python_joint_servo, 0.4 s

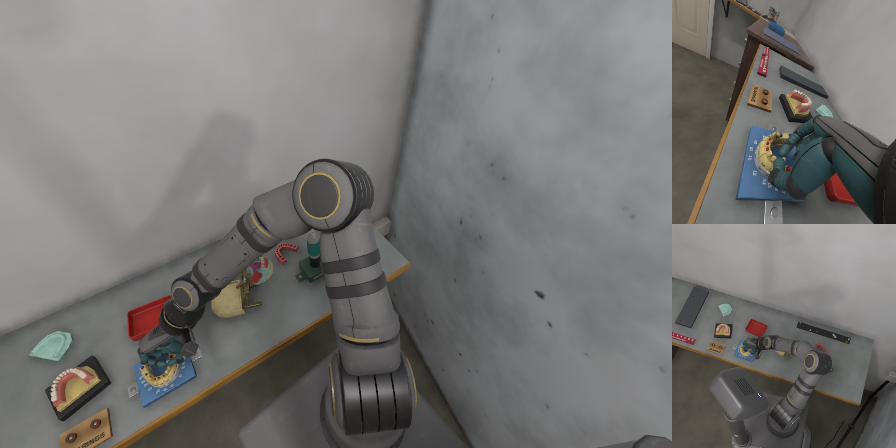R joints 33 42 61 124 -10 11 -30, 373 246 45, -21 13 -97, 54 84 0, 0, tips 15 29 91, 16 45 92, 5 36 57. Torso joints 538. Base. Head -39 48. Camera 1 109 689, 52 -43 -74, -63 -78 0
arm.servo_j([0.578, 0.732, 1.067, 2.167, -0.176, 0.199, -0.516])
arm.gripper.move(0.000)
arm.move_thumb(0.015, 0.029, 0.091)
arm.move_index(0.016, 0.045, 0.092)
arm.move_middle(0.005, 0.036, 0.057)
torso.move(0.538)
base.move(0.000, 0.000, 0.000)
head.move(-0.682, 0.830)

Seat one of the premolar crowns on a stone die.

arm.servo_j([0.567, 0.740, 1.054, 2.166, -0.180, 0.190, -0.517])
arm.move_thumb(0.015, 0.033, 0.089)
arm.move_index(0.017, 0.042, 0.090)
arm.move_middle(0.005, 0.037, 0.056)
